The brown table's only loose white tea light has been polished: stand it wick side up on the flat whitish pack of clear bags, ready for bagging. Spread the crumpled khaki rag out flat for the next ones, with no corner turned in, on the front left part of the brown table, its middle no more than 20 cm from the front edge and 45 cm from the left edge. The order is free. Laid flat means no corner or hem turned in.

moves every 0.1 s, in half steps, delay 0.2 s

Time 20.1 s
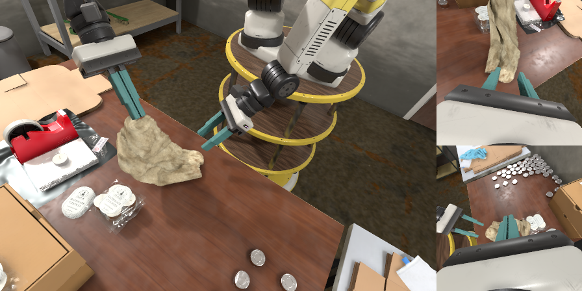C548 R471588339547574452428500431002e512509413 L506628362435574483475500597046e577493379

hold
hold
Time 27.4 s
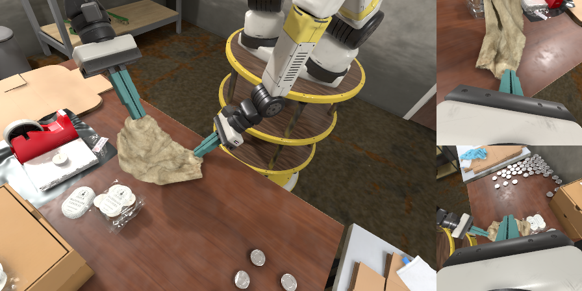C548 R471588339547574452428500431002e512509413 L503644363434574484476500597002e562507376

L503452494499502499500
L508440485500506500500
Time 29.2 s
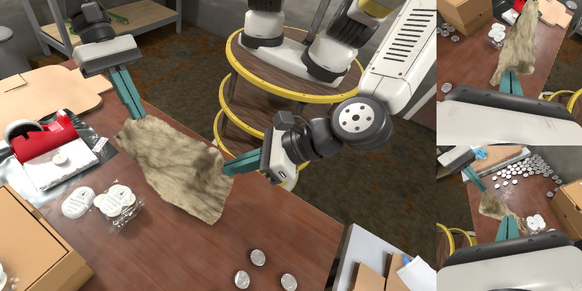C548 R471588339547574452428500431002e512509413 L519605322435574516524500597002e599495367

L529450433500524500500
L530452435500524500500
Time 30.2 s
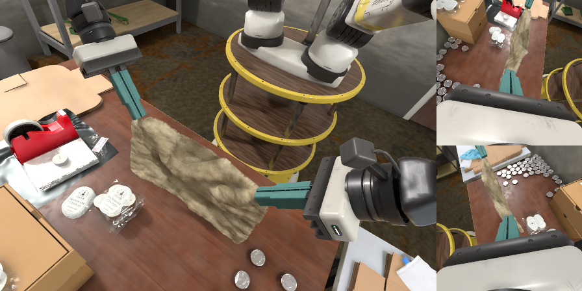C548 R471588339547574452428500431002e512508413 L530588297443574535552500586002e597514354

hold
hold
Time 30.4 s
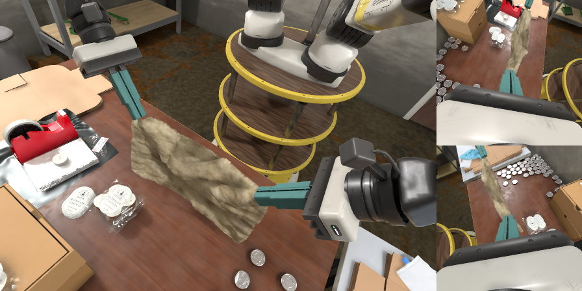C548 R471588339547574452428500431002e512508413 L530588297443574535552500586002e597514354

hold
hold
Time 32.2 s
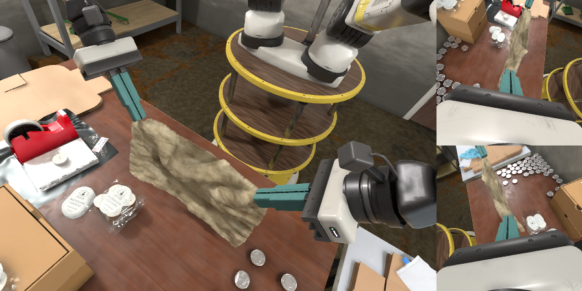C548 R471590339547574452428500431002e512509413 L530591297443574535552500586002e597515354

R520572534 L525572531499502501500
R528568542501498501500 L532568541
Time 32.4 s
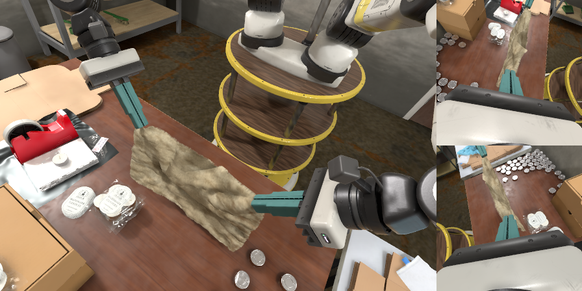C548 R472597341547574452428500430002e512511412 L531598298443574535552500586002e597516353

R536564548501496501500e509510489 L536562548499504499500
R536562551500496500500e508512488 L537560550
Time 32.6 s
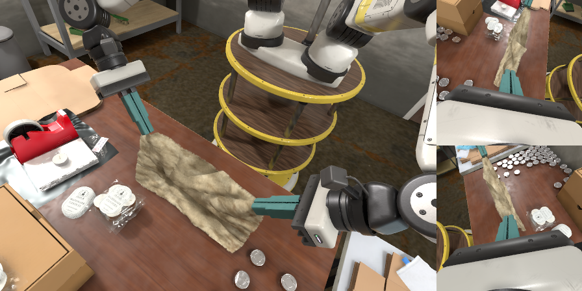C548 R473604343547574452429500430002e512512411 L533604300443574535552500585002e599516353

R533562551500496500500 L536562551500504500500
R536560551500496500500 L536560551500504500500
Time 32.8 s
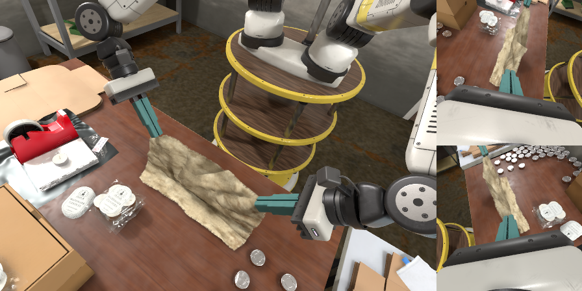C548 R478613350548574453430500429002e513512410 L538613307443574536554500584002e601515353

R536560551500496500500 L536560551500504500500
R534560550500496500500 L536558551500504500500
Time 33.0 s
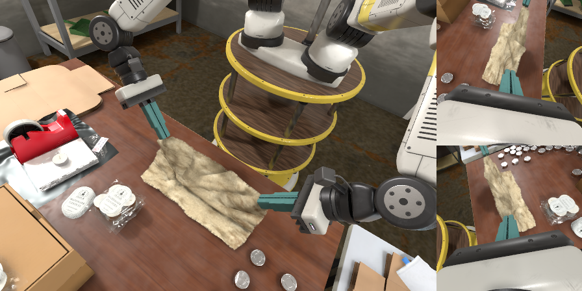C548 R481618354548574453430500428002e514513409 L541619311444574536554500584002e603514353

R533556548e498522489 L533554548
R532548547501498501500 L533548546500502497500
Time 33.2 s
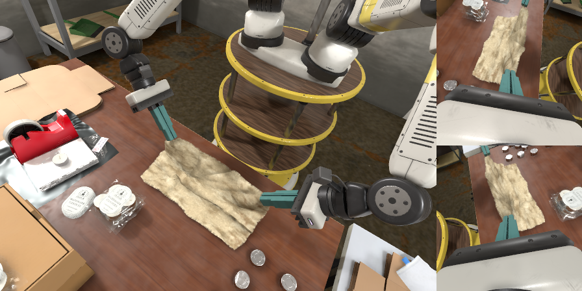C548 R486627361549574454432500427002e513514409 L546627318444574537556500583002e605515352

R532540544 L532540544
R530532543500498500500 L530532543500502500500
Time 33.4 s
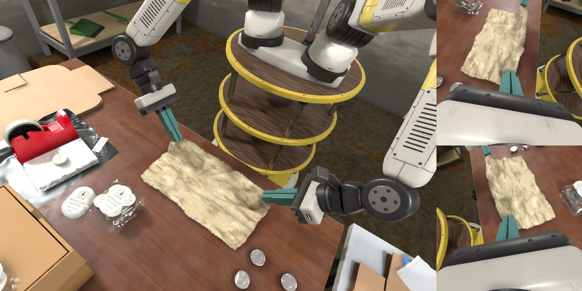C548 R490633366549574454432500427002e513516408 L550633323444574538556500583002e607516352

R525526537 L525524537
R518518529 L519518526
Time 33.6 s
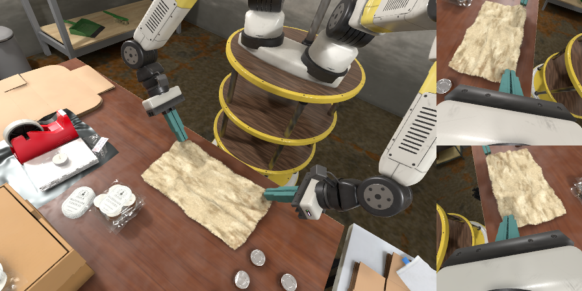C548 R492636369549574455432499426002e513516408 L553637326445574538557500582002e609516351

R508514515 L508514512
R499514499 L499514501
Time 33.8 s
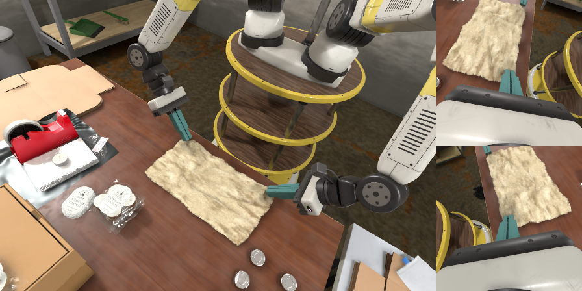C548 R495640373549574455433499426002e512517408 L556640330445574538557500582002e611516351

R495514494e498524489 L493512495
R495512494 L495510494
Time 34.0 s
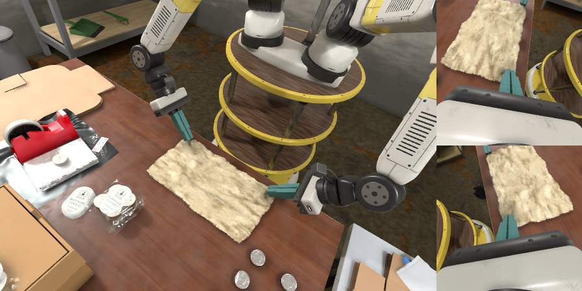C548 R496641375549574455433499426002e512518408 L557642331445574538557500582002e612517350

R497506497 L497506497
hold
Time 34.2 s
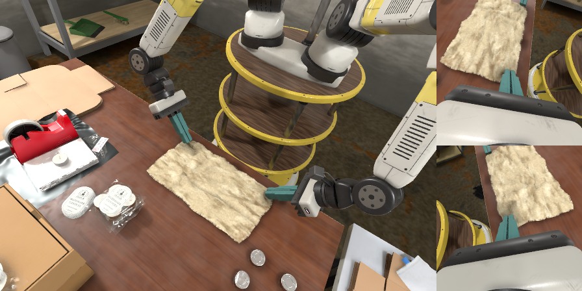C548 R495644374550574455433500426002e512520407 L556644331445574539557500582002e611519350

hold
hold
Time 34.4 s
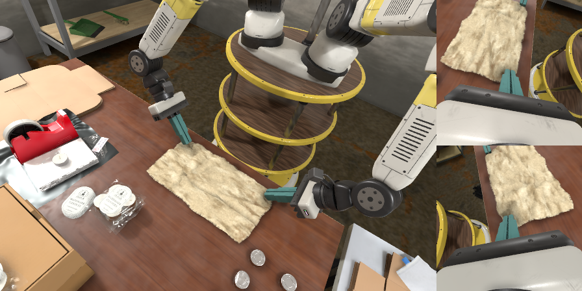C548 R495644373550574455433500426002e512521406 L556644330445574539557500582002e611520349

hold
R499500501
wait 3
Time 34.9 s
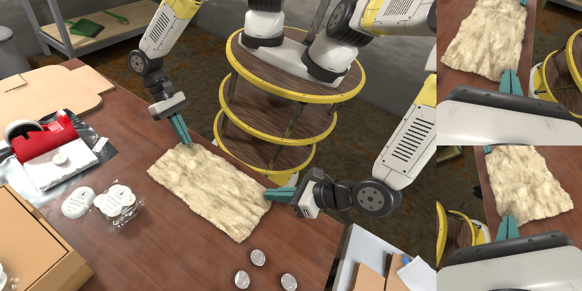C548 R495644373549574455433500426002e512521406 L556644330445574539557500582002e611520349

hold
R500498503500500500519 L500500503500500500518
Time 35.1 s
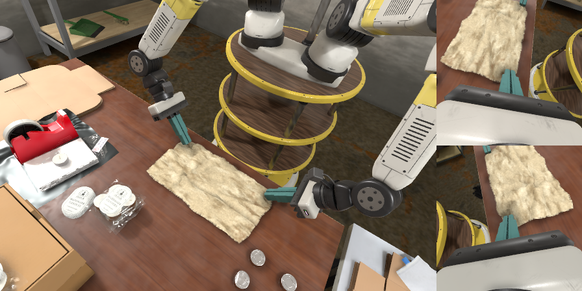C548 R495644373549574455433500426002e511521406 L556644330445574539557500582002e611520349

hold
hold
hold
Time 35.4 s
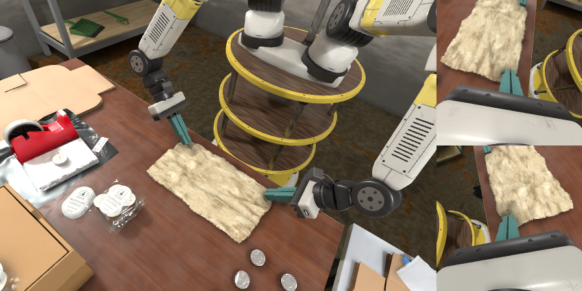C548 R495644373549574455433500426002e511521406 L556644330445574539557500582002e611520349

hold
R501500507 L504500504
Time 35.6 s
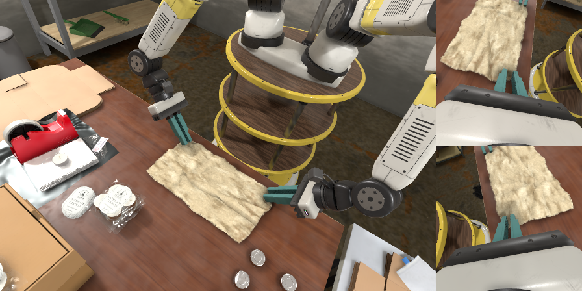C548 R495644374549574455433500426020e511521406 L556644330445574539557500582020e611520349

R503500516 L511500509
R505498520 L516500512
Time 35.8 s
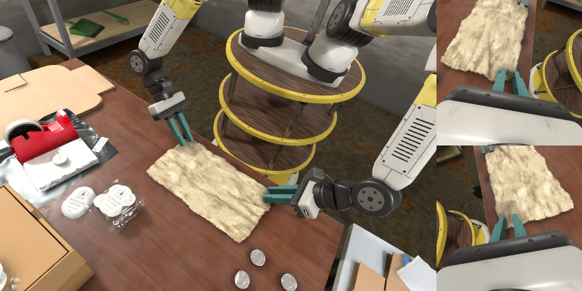C548 R495644374549574455433500426021e511521406 L556644330445574539557500582020e611520349

R505498523 L521500514
R500490524 L522490510
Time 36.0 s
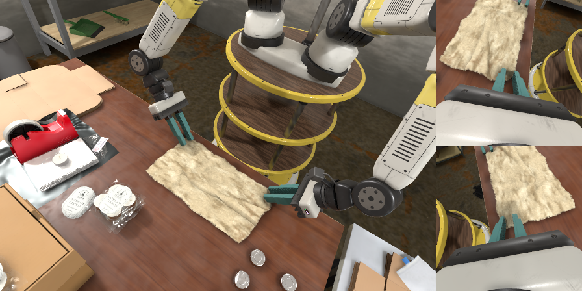C548 R495644375549574455433500426021e511521407 L557644331445574539557500582020e612519349

R497476524 L524478505
R486454526 L529454496
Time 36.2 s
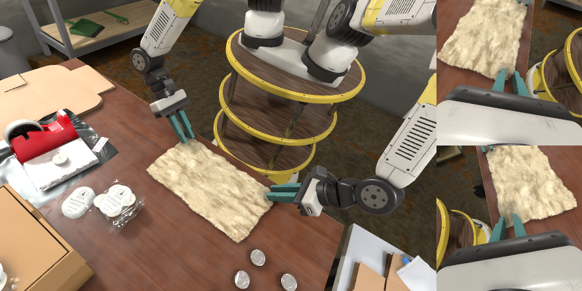C548 R496644377549574455433500426021e511520407 L559644332445574539557500582020e613519350

R470430530e500460524 L536430483
R459418532e499458528 L540416472
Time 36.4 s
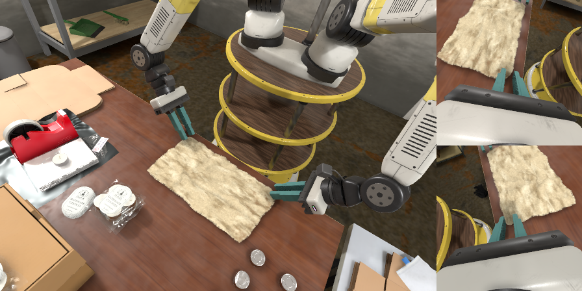C548 R496643379549574455433500426021e511518409 L561643332445574538557500582020e614517351

R456420529e496460531 L540416469
R462436524e493472525 L532434473
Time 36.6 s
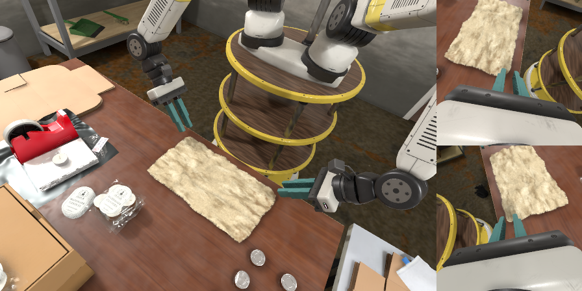C548 R492634383549574455433499426021e511512412 L565635330445574538557500582020e616512353

R475456517 L521456481
R487476509 L510476491
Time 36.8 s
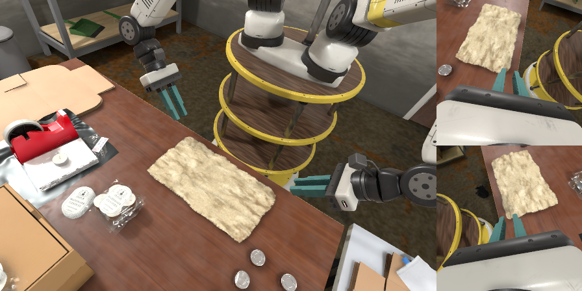C548 R487625386549574455433500426021e511507415 L570625327445574538557500582020e618507356

hold
R500498503
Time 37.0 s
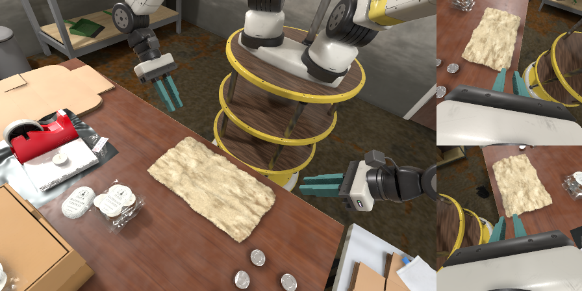C548 R484620387549574455433500426021e510505418 L572620324445574538557500582020e619505357

hold
hold
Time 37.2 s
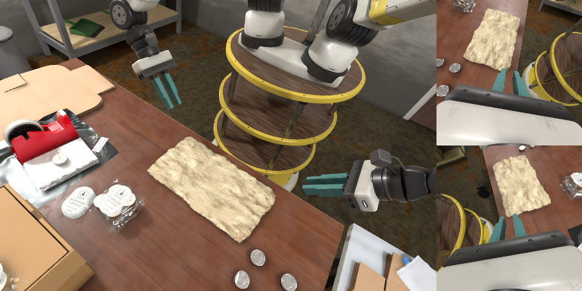C548 R484619388549574455433500426021e510504418 L573619324445574539557500582020e619504358

hold
hold
L498498504
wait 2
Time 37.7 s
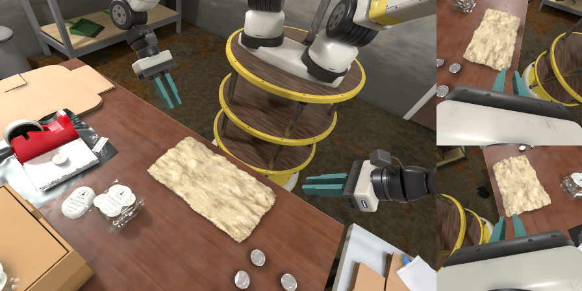C548 R484619388549574455433500426021e510504418 L573619324445574539557500582020e619505358

hold
hold
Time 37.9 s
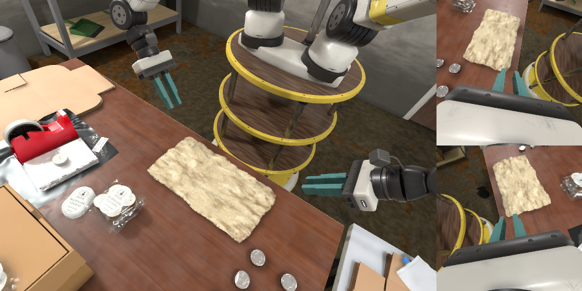C548 R484619388549574455433500426021e510504418 L572619324445574539557500582020e619504358

hold
hold
